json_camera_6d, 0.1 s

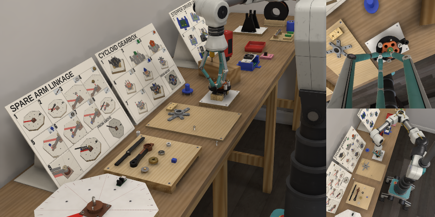R 210 -96 1723, 7 89 44, 100 -8 2, 10, tips 0 -12 199, 9 6 199, -10 5 200. Camera 770, -6 -89 -44
{"arm": {"position": [0.210, -0.096, 1.723], "rotation": [-0.055, -0.441, 0.896, 0.996, -0.083, 0.020], "gripper": 0.010, "thumb": [0.000, -0.012, 0.199], "index": [0.009, 0.006, 0.199], "middle": [-0.010, 0.005, 0.200]}}

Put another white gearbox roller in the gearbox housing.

{"arm": {"position": [0.210, -0.096, 1.724], "rotation": [-0.055, -0.441, 0.896, 0.996, -0.084, 0.020], "gripper": 0.000, "thumb": [0.000, -0.012, 0.198], "index": [0.008, 0.005, 0.199], "middle": [-0.009, 0.005, 0.199]}}
